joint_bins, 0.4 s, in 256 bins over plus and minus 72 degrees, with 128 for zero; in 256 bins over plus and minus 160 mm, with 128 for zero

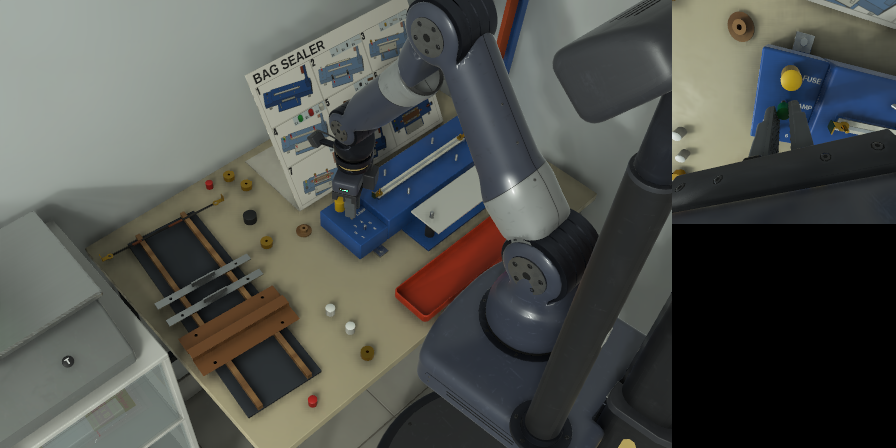R joints 3 44 99 0 37 -28, 468 -23 78, 0 0 -100, 41 -91 0, 14. Torso joints 532. Base. Camera -176 714 1185, 44 -47 -76, -73 -68 0

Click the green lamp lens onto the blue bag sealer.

128 132 128 128 125 128 0 128 128 128 128
